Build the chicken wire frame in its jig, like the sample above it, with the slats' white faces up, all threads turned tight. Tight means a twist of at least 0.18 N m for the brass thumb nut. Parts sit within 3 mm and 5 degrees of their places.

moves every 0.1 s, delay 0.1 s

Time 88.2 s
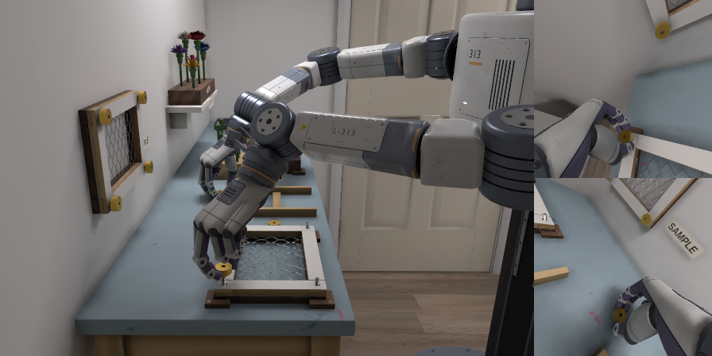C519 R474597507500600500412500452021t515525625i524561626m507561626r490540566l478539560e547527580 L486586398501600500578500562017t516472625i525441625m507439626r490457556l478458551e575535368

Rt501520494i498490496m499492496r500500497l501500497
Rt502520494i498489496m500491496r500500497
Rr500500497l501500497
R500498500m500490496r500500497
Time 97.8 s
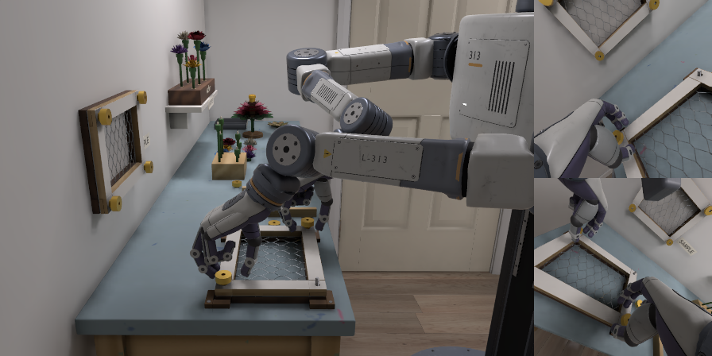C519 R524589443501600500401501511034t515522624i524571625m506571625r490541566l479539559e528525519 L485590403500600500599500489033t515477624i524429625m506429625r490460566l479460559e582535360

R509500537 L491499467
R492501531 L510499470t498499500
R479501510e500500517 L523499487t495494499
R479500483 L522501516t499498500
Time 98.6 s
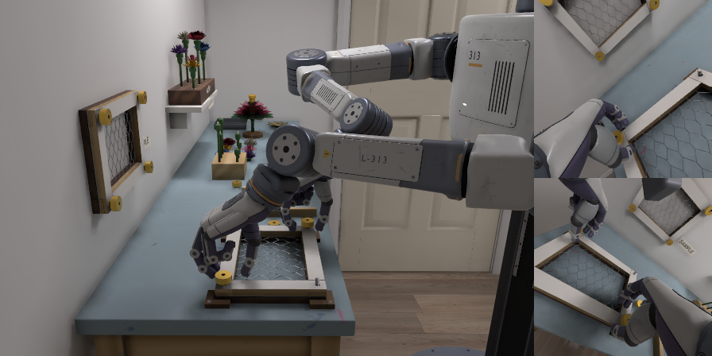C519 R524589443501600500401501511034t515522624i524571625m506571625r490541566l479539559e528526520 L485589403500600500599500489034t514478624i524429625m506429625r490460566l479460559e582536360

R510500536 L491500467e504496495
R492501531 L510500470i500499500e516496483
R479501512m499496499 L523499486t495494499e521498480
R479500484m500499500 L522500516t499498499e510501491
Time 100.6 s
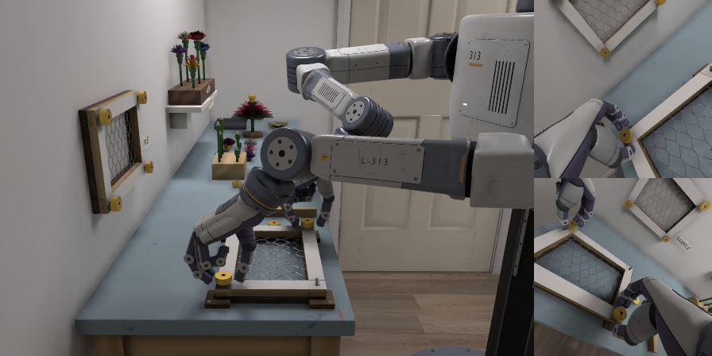C519 R523589448500600500401500511033t515523624i524571625m506571625r490541566l479539559e527525525 L486589398500600500599500489033t515478624i524429625m506429625r490460566l479460559e584535358

R507500489 L494500511
R511500483 L489501515
R510501505 L490501494
R506501530e499501530 L496500471
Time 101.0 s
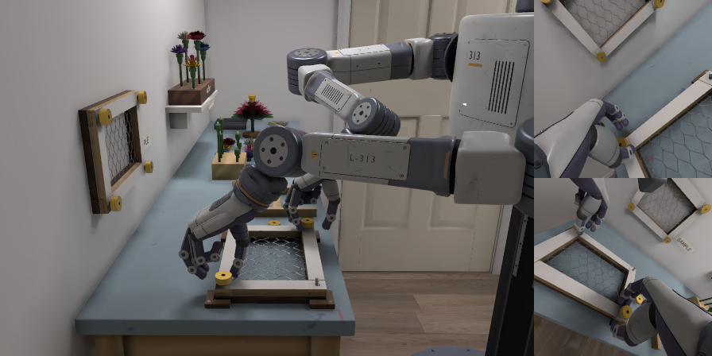C519 R526589446500600500401500511037t515522624i524571625m507577627r490541566l479539559e527525522 L483590401500600500599500489035t518479625i524429625m506429625r490460566l479460559e581536361

R492501530m499493498e500501531 L511499470
R479501511 L523499486t493494499
R479500483m500499500 L522501515t498498500
R491500466m500501500 L509502534t500499500
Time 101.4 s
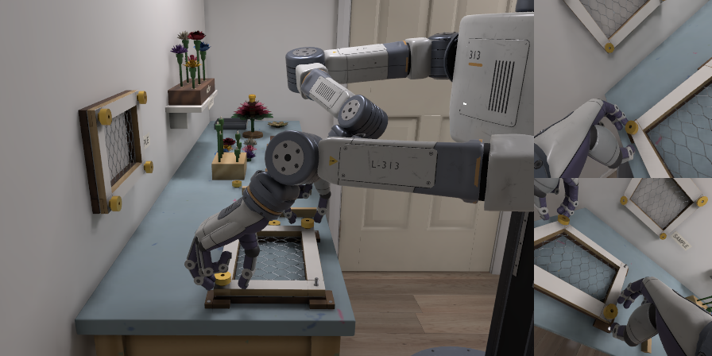C519 R520590451501600500401501511036t513520624i524571625m506570625r490541566l479539559e527525528 L489589396499600500599501490037t514477624i523422626m506429625r490460566l479460559e587536355

R509500471 L491502532t501500500i500507499
R523500490t503505499m500501500 L478502514i500504500m501506499e480498519
R522500517t500502500 L479499485i500501500e490495508
R509500536 L491499467e504497495
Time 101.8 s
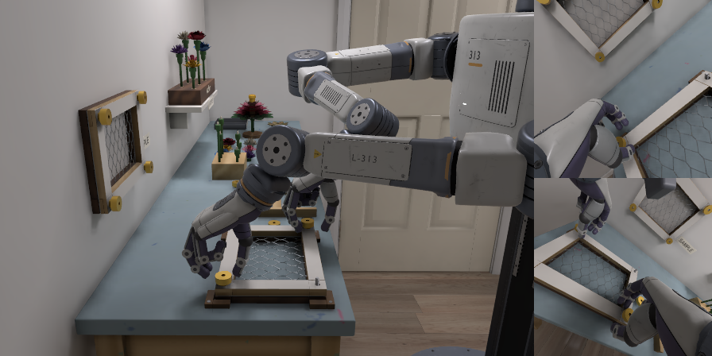C519 R526589446500600500401500510037t515522624i524571625m507578626r490541566l479539559e528526521 L483590401501600500599499489034t517478624i523429625m506429625r490460566l479460559e581536361

R491501531m499493499 L510499469e517499483
R478501511 L523500484t493494499e523499479
R479500483m500499500 L522501516t498498500
R491500466 L509501535
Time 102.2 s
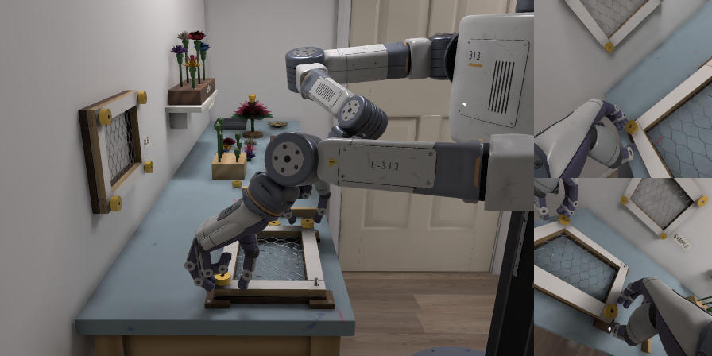C519 R520590451501600501401501511036t511520624i524571625m506571625r490541566l479539559e527525528 L489589395499600500599500490037t514477624i523422626m507429625r490460566l479460559e587535355

R510499471 L491502533t501500500
R523499489t506506499 L478502514i500504500
R521500517t502501500 L480499484i500501500
R509500536 L492499467
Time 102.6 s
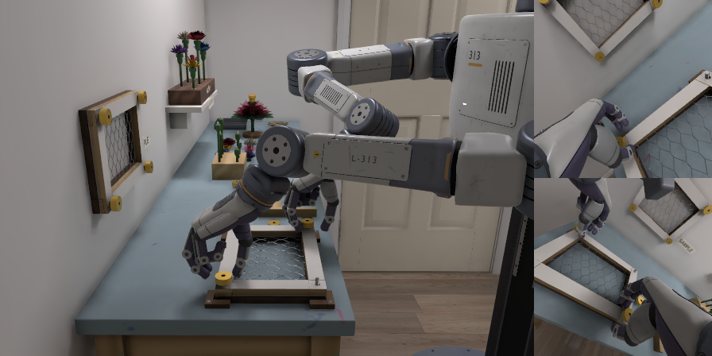C519 R526589446500600500401500510036t516523624i524571625m507577626r490541566l479539559e528525521 L483590401501600500599499489034t518478624i523429625m507429625r490460566l479460559e581536361

R492501531t499499500 L510499469i500499500
R479501511t499500500 L523499485t494495499e520497480
R479500483 L521501516e511499490
R490500466 L509501535t500499500e495501505
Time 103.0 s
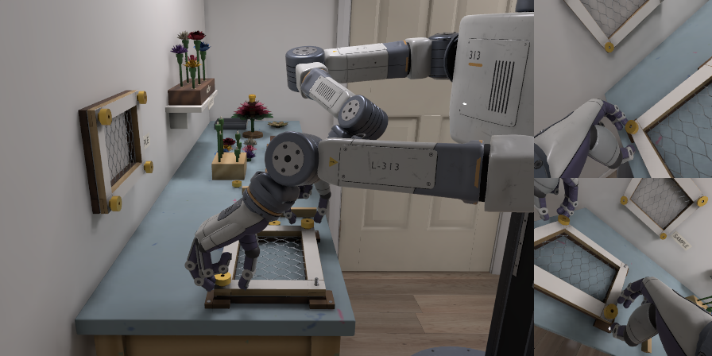C519 R520590451501600501401501511036t512520624i524571625m506571625r490541566l479539559e527524528 L489589395499600500599501490037t514478624i523423626m507429625r490460566l479460559e587535355

R509500470 L492502534t501500500i501507499
R523499489t504506499 L478501515
R522500517t501502500 L479499485i500501500
R510500536 L491499467
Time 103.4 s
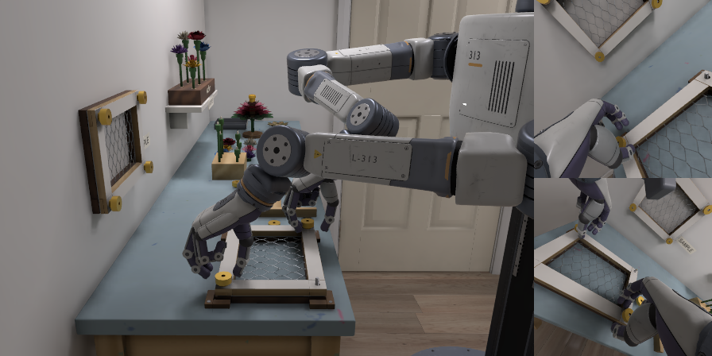C519 R525589444500600500401500510035t515523624i524571625m507574626r490541566l479539559e528525519 L484590403500600500599500489033t515477624i524429625m507429625r490460566l479460559e582536360

R492501531 L510500469t497499500
R478501511 L523500485t493494500
R478500483 L522501516t498498500
R490500466 L510501535e494500505
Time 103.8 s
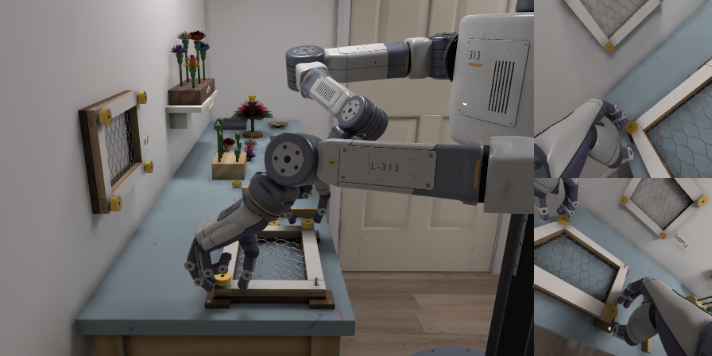C519 R520590451501600501401501511035t511521625i524571625m506571625r490541566l479539559e527524528 L489589395500600500599500490037t514477624i523422626m507429625r490460566l479460559e587536355

R510499470t504502500 L491501533t501500500e482499516
R523499489t505506499 L478501514i500504500e480499519
R522500517t501501500 L479499485i500501500e491498509
R509500536e499501533 L491499467e505498495
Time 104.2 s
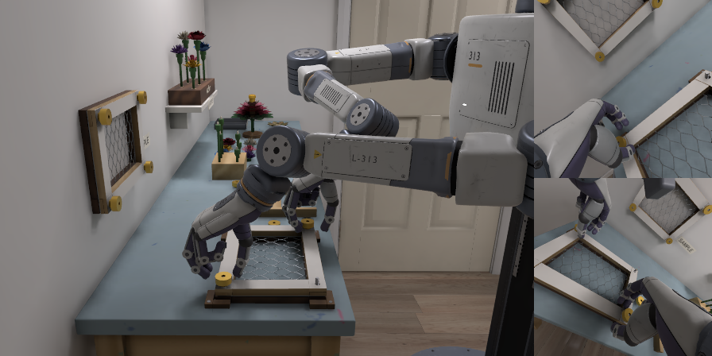C519 R526589446500600500401500510036t515523624i524571625m507577626r490541566l479539559e527525521 L483590401501600500599499489034t518479625i524429626m507429625r490460566l479460559e581536361

R492501531 L510500470e518499483
R479501511 L523500485t493494499e521500480
R479500483 L521500516t498498500e510500491
R491501466 L509501535i500501500
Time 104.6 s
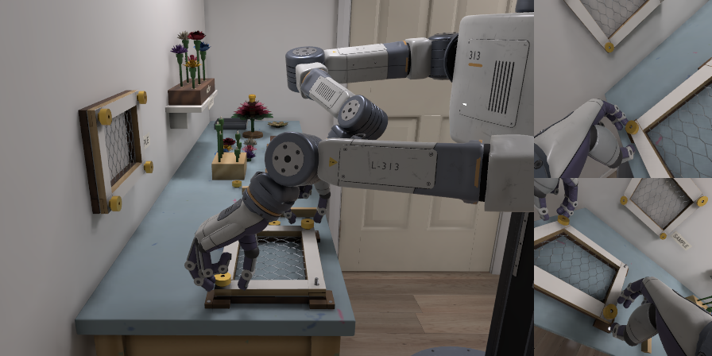C519 R520590451501600501401501511036t512520625i524571625m506571625r490541566l479539559e527525528 L489589395499600500599500490036t514477624i524422626m507429625r490460566l479460559e587535355

R509500470 L492502533t501500500i500507499
R523499489t504506499 L479502515
R522499518t501502499 L479499485
R510500536 L491499467
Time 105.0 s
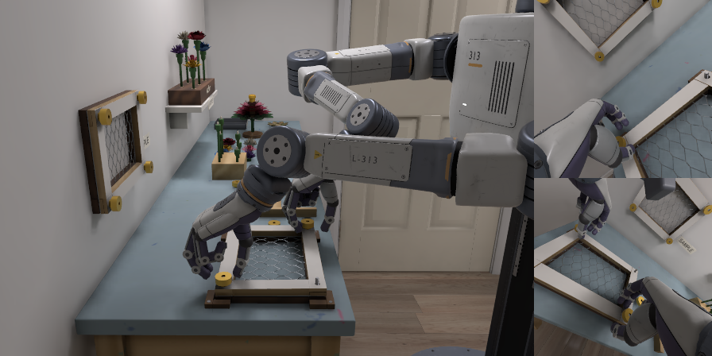C519 R526589446500600500401500510036t515523624i524571625m507577626r490541566l479539559e528525522 L483590401501600500599499489034t518478625i524429625m507429625r490460566l479460559e581536361

R492501531 L510499470i500499500
R478501511 L523500483
R478500482t500500501 L522501514t495497499
R490501465 L509501534t499499500i500501500e495500505
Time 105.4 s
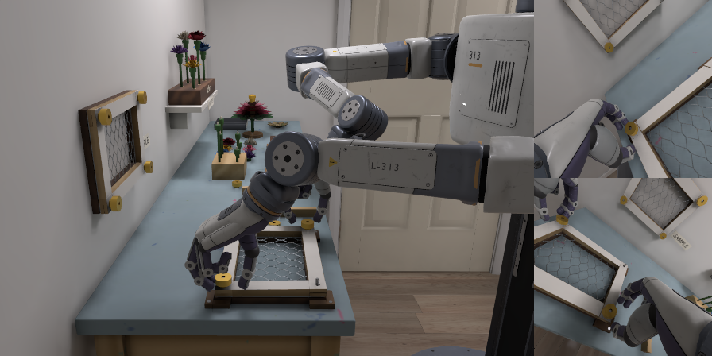C519 R520590451501600501401501511035t512521624i524571625m506571625r490541566l479539559e527524528 L489589396500600500599500490037t515478624i524422626m507429625r490460566l479460559e587536355

R509500470500503500500 L492501532500504499500i500508499e485498514
R522499488500507501500t505506499 L479501518501508499500
R523500516499508501500t501502499 L478499486500508500500i500501500
R513500534499508500500e498492521 L488500468500508501500
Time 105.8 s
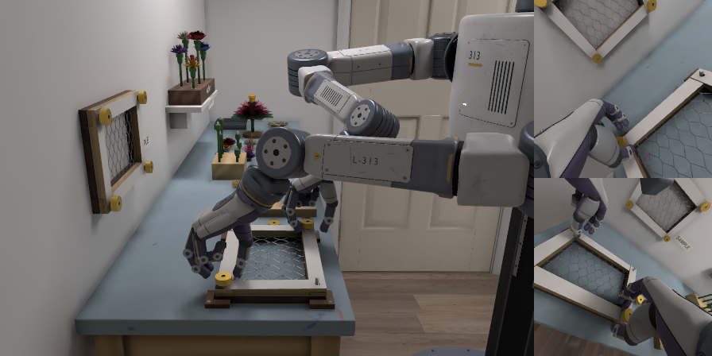C519 R526589445500600500402500518036t515523624i524571625m507578627r490541566l479539559e528526519 L483590402501600500598499482034t518478625i524429625m507429625r490460566l479460559e581536361

R495501532501508499500t500499500e497487524 L507500468500508501500
R480501515501508499500e499492511 L521499480500508501500
R476500487500508500500 L524500511500508500500t497497499
R484500471500508500500 L516501531500508500500t499500500
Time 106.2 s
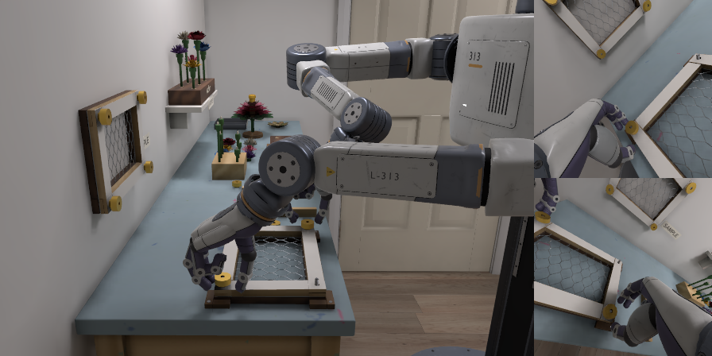C519 R520590451501600500404501529036t512520624i524571625m506571625r490541566l479539559e527522523 L488589395499600500596501471037t515477624i523422626m507429625r490460566l479460559e587536355

R500500483500508500500 L500503523500509499500
R511500504500508500500t505506500 L487502502500508499500i500504499
R511500509500505501500t501502500 L486499493500505500500t501500500i500501500m500504499
R504500504 L494500498m500501500
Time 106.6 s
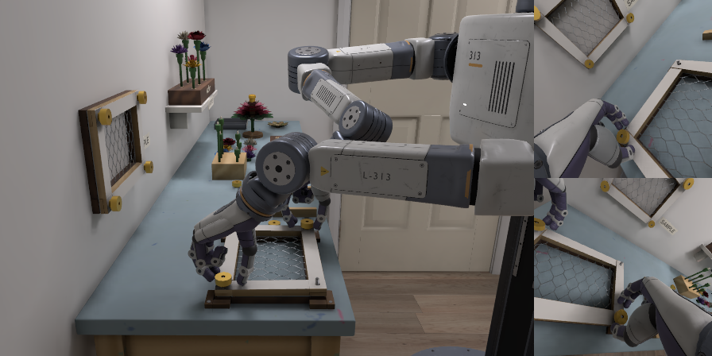C519 R522590449500600500408500539034t516522624i524571625m506571625r490541566l479539559e528524518 L486590399500600500592500461034t515478625i524430625m507429625r490460566l479460559e584537358

Li500499500
Lm500499500
hold
hold
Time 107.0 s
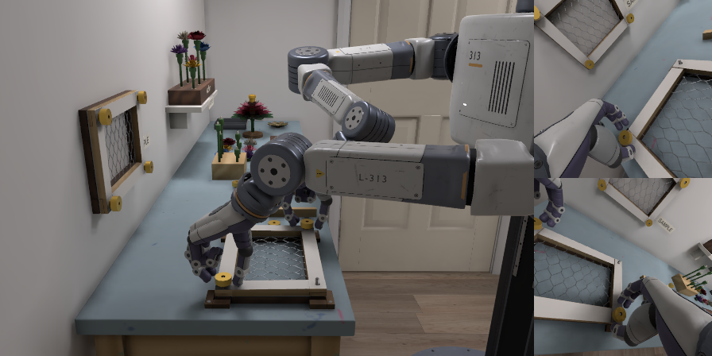C519 R522590449500600500408500539034t516522624i524571625m506571625r490541566l479539559e528524518 L486590399500600500592500460034t515478624i524429625m507429625r490460566l479460559e584537359

Rt499504500i500496500m500495500 L499500498t500495500i500504500m500505500
R501500499 L499499497500499500500
Rt500504500i500496500m500495500 Lt500495500i500504500m500505500
Rt500504500i500496500m500495500 Lt499500500i500504500m500505500
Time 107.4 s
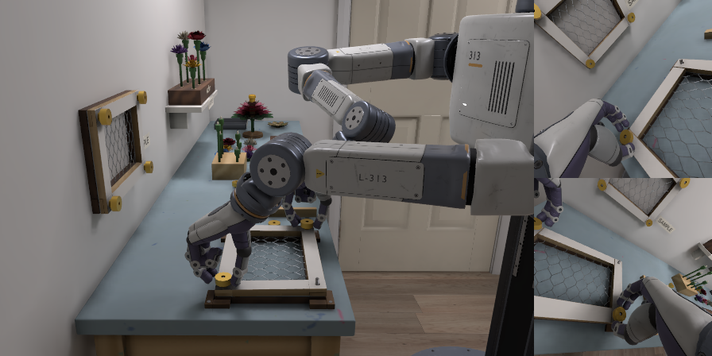C519 R522590448500600500408500539025t515526624i524567625m506566625r490541566l479539559e528524517 L486590398500600500592500461026t516474625i524433625m506434625r490460566l479460559e584537358

R500500500500499499500t500504500i500496500m500495500 Li500504500m500505500
R499500500500498499500t500499500i500496500m500495500 L500500500500499500500i500504500m500505500
R499500500500495500500i500496500m500500499 L500500500500495500500i500504500m500505500
R500500500500491500500i500496500 L500500500500491500500i500504501m500499500e501495498
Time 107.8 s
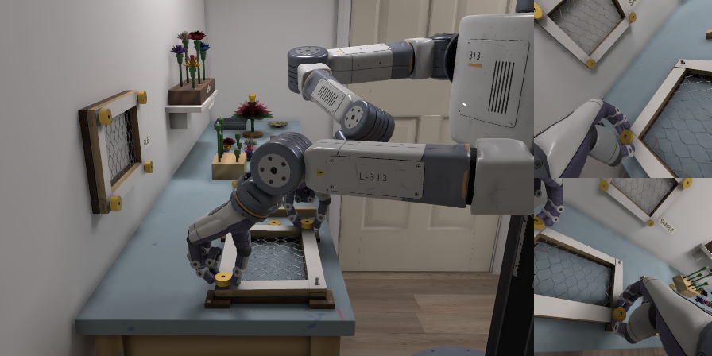C519 R522590449501600500407500536022t515526625i524563625m506563626r490541566l479539559e528523518 L485590398500600500593500464022t515476625i524438625m507438626r490460566l479460559e584537358

R501500500500485500500t500502500i500500501m500499500 L500500500500485500500i500504500m500499499
R501500500500479500500t501510498i499497499m500495499r500500499 L500501499500479500500i500506500
R500500500500473500500t501514497i499494498m500492498r500500497l500500497 L501501500500473499500t501494499i499503499m500503499
R500500499499470500500t500511497m500494498 L501500500500470499500t501488497i499505498m499506498r500500498l500500498
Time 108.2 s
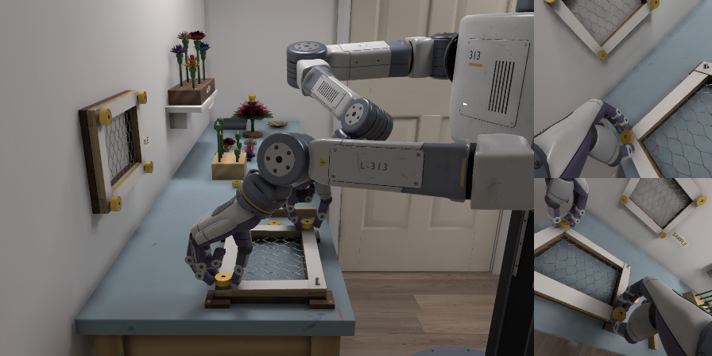C519 R522590449500600501400500506019t516528624i523562626m506562625r490541565l479539558e527520525 L485590398500600500600500493020t515475625i524441626m507438625r490460566l479460559e583536358

R500500499499466500500t499513497i499494498m500494498r500500497 L500501499500466500500t502482495i498508496m499509497r500500497
R500500499500463500500t498515495i499493497m499493497r500500497l501501498 L500501499500462500500l501500497
R500500499500461500500r500500497l501501498 L500500498500460500500m500510497r500500497e483500519
R500500499499463500500m500493497r500500497l501501498 L500500498500462500500t503485496m500510496r500500497l501499498
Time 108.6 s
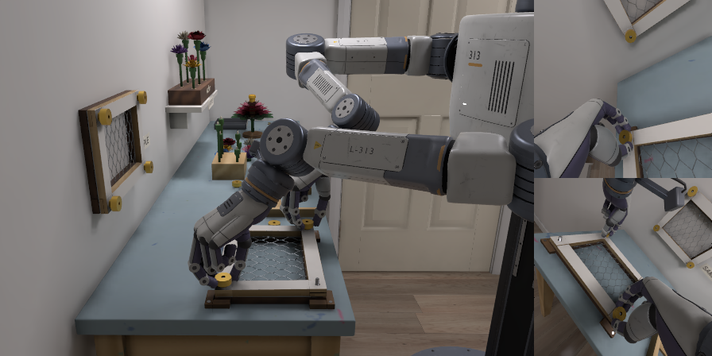C519 R522590448500600501411501455017t517529624i524562625m505561625r490541561l479540555e528516537 L485590398500600500589500545017t514472624i524442625m506438625r490460563l479460556e578537364

R500499500499477500500t498517495i499492498m500492497r500500497l500500498 L501500499500476500500l500500498
R500499500500491500500t498520494i499491497m500491496l500500498 L501500499m499510496r500500497l500500498
Rr500501497l500500498 L501500499500499499500t503484496m499511496l500500498
Rl500501498 Lt503481495i498508498m499512495r499500497l500499498
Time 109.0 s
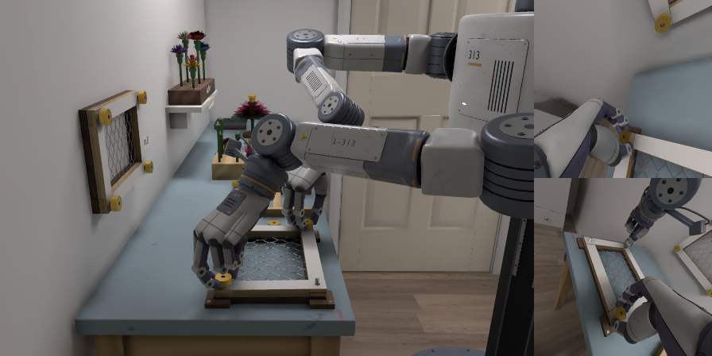C519 R522590448500600501422501437017t516529624i524561625m506561625r490541558l479540552e528515542 L485590398499600500578500563017t515472624i524442625m506438625r491460559l479460554e575537368

Rt499521493i498491497m500490496 Lt502479494i498509497r499499498l500499498
Rr499501499 Lt502478493i498510496m499513494r500499498
Rt499511497i499495499m500495498r500501500 Lt501489497i499505498m500507497r500499500
Rt501500500i501500500m499500500r500500501 Lt500501500i500499500m501500500r500501501l500501501
Rt500498500i500502500m500502500l500499501 Lt500502500i500497500m500498500
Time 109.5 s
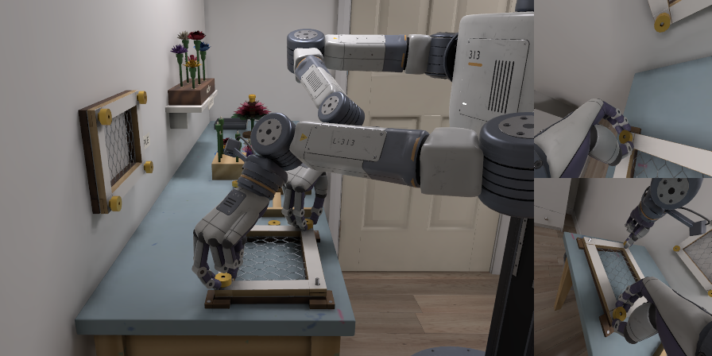C519 R522590448500600501422500437018t516528624i524562625m506562625r490542557l479541551e528515542 L485590398500600500578500563019t515473624i524441625m507437625r490459558l478459552e575537368

Rt500496500i500504500m500504500r500499500 Lt500504500i500496500m500496500
Rt499494500i500508500m500509500r500499502l500500502 Lt500507500i500489500m499491500r500500502l501500502
Ri500507500m500508500r500500504l500500503 Li500488500m500492500r500500503l500500502
Rt499498500r500499504l500499503 Lt500501500i500493500m500496500r500501503
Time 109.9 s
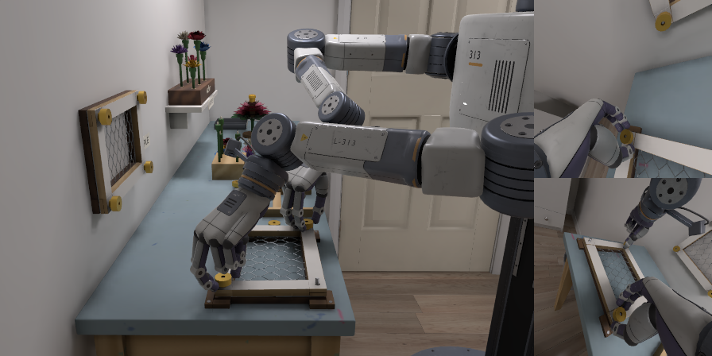C519 R522590448500600501422500437030t516523624i524568625m506568625r490541558l478541553e528515542 L486590398500600500578500563032t515478624i524432625m506431626r490460559l479460554e575537368

R500500500i499502500m501501500l501498503 Lr500500502l500500502
Rr500500502l501499503 Lr500500502
Rr500500502l501499503 Lr500500502l500500502
Rr500500502l500500502 L500499500r500500502
Rr500500502l500500502 Lr500500502l500500502
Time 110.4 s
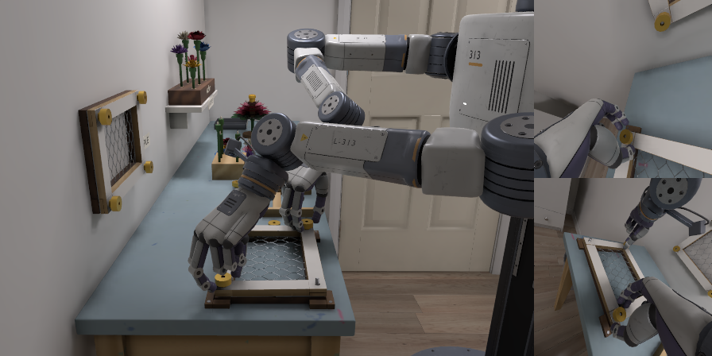C519 R522590448500600501422500437034t515522624i524571625m506571625r491540563l479539558e528515542 L485590398500600500578500563035t515478624i524428625m506429625r490461564l478460557e575537368

R501499500r500500502 Lr500500502
L502500500
R501499506 L503501494r500499501l501501502
R500500519 L503501483
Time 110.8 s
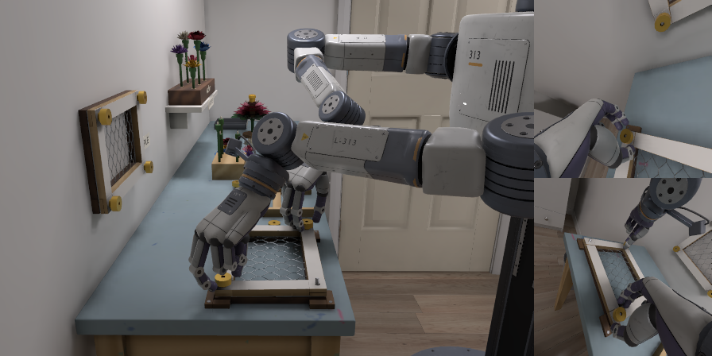C519 R523590449500600501422500437034t515522624i524571625m506571625r491540565l479539559e529514543 L486590397500600500578500563034t515478624i524428625m506429625r490460566l478460559e576537367

R506500513 L496500490
R519500488 L483499512
R516501472 L485499529
R499501471i500493499 L503499530e492498510
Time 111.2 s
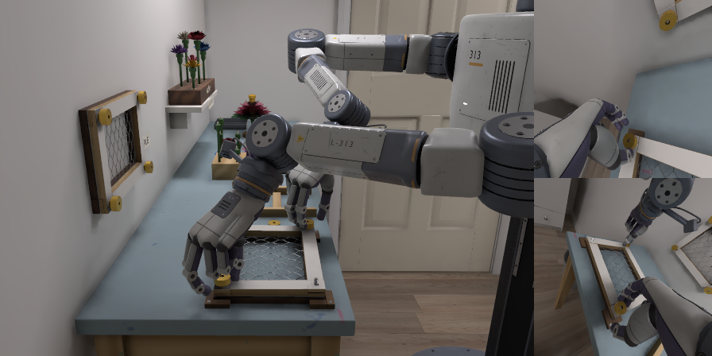C519 R527589447500600500422500437036t515522624i524572625m506575626r491540565l479539559e528515540 L482590400500600500578500562037t513480624i524428625m506429625r490460566l479461560e573537371

R480500490i500498500 L522500510e507501490
R473499514 L530499484e520500473
R483500521i500501500 L519500476
R502500510i500501500 L496502489i498504500m499509498
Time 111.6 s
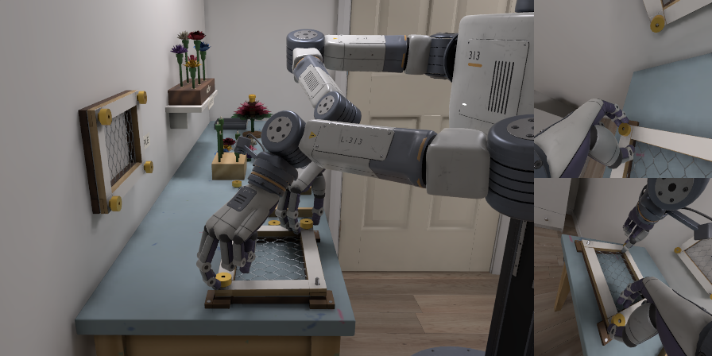C519 R519590448500600501422501437038t517517625i524571625m507571625r491540565l479539559e529515543 L490589397499600500578501563039t515478624i526422626m506427626r490460566l479461560e578537364

R513500498t496506499 L483502501i497508499m500502499
R509501496t499502500 L487501503i499505499
Rt500501500 Li500501500
hold
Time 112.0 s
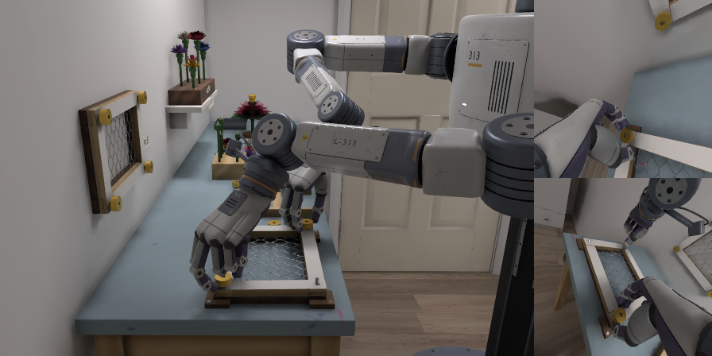C519 R522590448500600501422500437033t514523624i524571625m507571625r491540565l479539559e528515542 L486590398500600500578500563033t515478624i523430625m506429625r490460566l479461560e576537368

Rt501500500 Li500499500
hold
hold
hold
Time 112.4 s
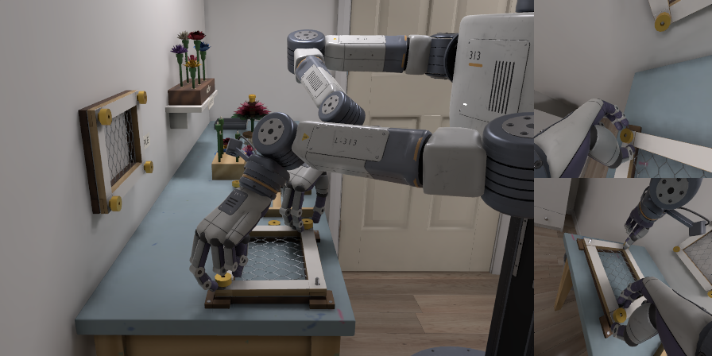C519 R522590448500600501422500437033t515523624i524571625m507571625r491540565l479539559e528515542 L486590398500600500578500563034t515478624i523429625m506429625r490460566l479461560e576537368

R500496500t500496500i500504500m500504500 L500497500t500504500i500496500m500496500
R500492500 L500493500
R500489500 L500488500
R499487502 L500487500
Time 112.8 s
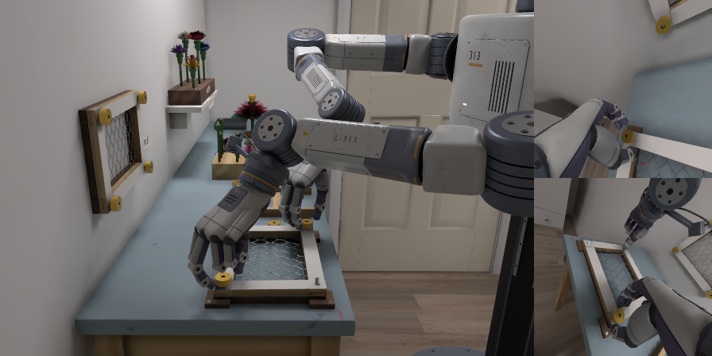C519 R522587448500600500422500437040t515519624i524575625m507575625r491540565l479539559e528513542 L486587398500600500578500563041t515481624i523425625m506425625r490460566l479461560e576536367

R495491511500502500500t500499500 L500491500
R489496522500504500500
R483499533500507500500
R479499542500508500500 L500500502
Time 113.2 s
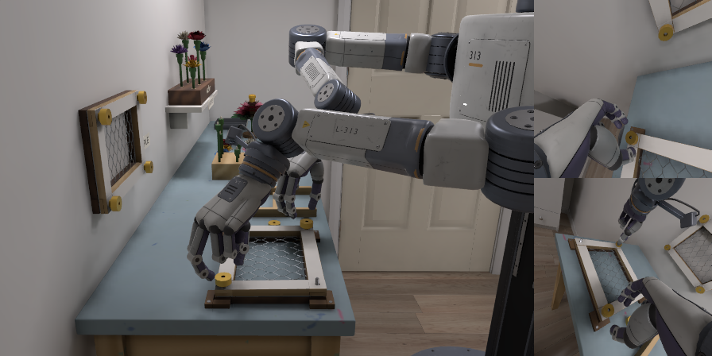C519 R518584456500600500419500442041t515518624i524575625m507575625r491540565l479539559e531512551 L486585398500600500578500563041t515482624i523425625m506425625r490460566l479461560e575535367

R475499550500509500500 L503500510500501500500
R473499554500510500500 L507499521500503500500
R473499555500511500500e522497542 L511499532500505500500
R472499556500511500500e524496540 L513499540500507500500
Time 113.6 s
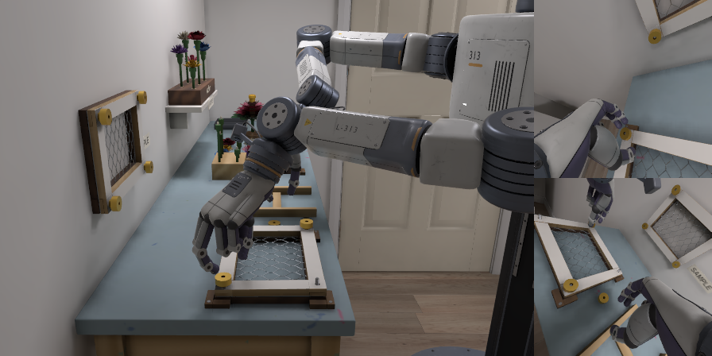C519 R508584476500600500412500452041t515518624i524575625m507575625r491540565l479539559e536512565 L488584404500600500580500560041t515482624i523425625m506425625r490460566l479461560e575535368

R472499556500511500500e525497537 L515499547500508500500
R472499555500510500500 L516499551500508500500
R472499556501510500500 L517499553500508499500e488501519
R473499555500511500500 L517499553500508499500e487499521
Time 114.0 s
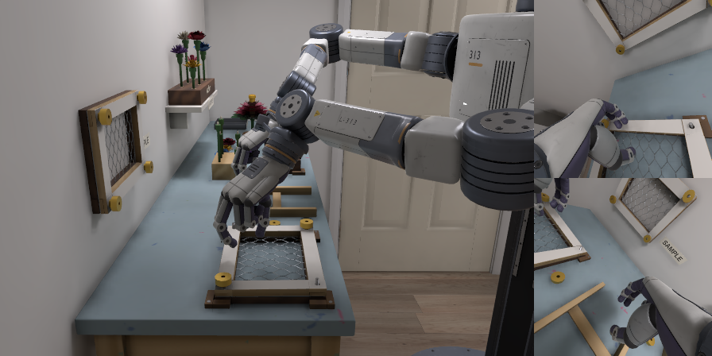C519 R495583502500600500405500468041t515518624i524575625m507575625r491540565l479539559e549511584 L495584427500600500587500549041t515482624i523425625m506425625r490460566l479461560e571537375

R473499554500511500500 L517498554500509500500
R475500549500509500500 L517499553500509500500
R480508539501507500500 L516500551500508500500
R486516527501505500500 L515501547500507500500e489501526
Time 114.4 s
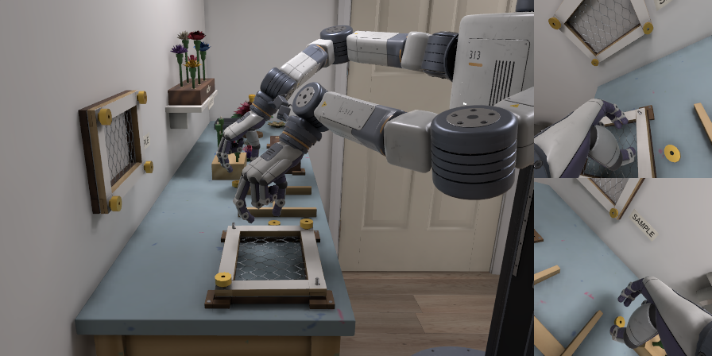C519 R484584523501600500402501482041t515518624i524575625m507575625r491540565l479539559e557513591 L502583450500600500592500538041t515482624i523425625m506425625r490460566l479461560e565538385

R493518514500503500500 L511509535500506500500
R498516504 L507516522
R500510500 L504518511501502499500
R500505499 L501514504
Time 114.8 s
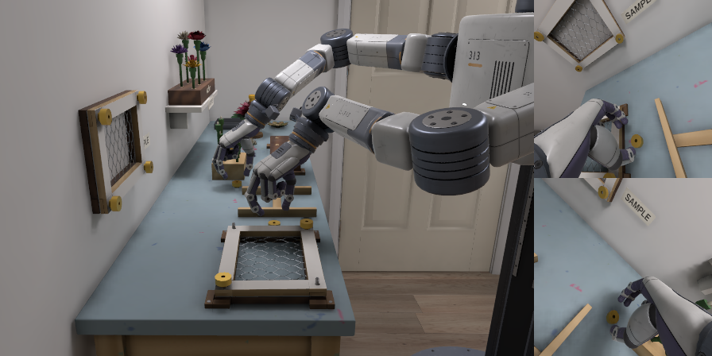C519 R482591527501600500401501484041t515518624i524575625m507575625r491540565l479539559e557515591 L506589461500600500595500533041t515482624i523425625m506425625r490460566l479461560e564540392

R500502499 L500510500500500500500
L500505500
hold
hold
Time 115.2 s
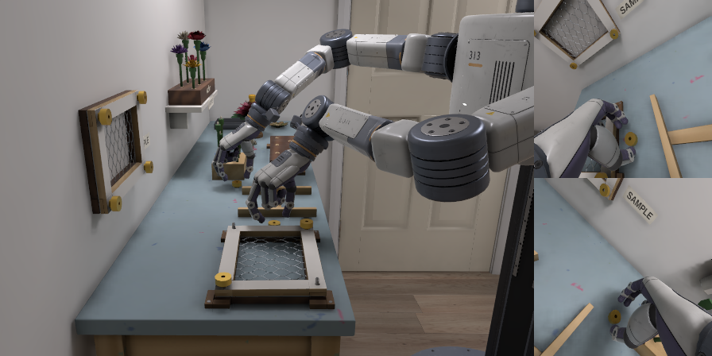C519 R482592527501600500401501484041t515518624i524575625m507575625r491540565l479539559e557515591 L506592461500600500595500533041t515482624i523425625m506425625r490460566l479461560e564542393

hold
R501507500t500505500i500496500m500495500 L500507499t500494500i500504500m500504500
R501513501 L501514499
R501513501t500505500i500496500m500495500 L501514500t500495500i500504500m500504500
R500508500t500504500i500496500m500495500 L500508500t500496500i500504500m500504500
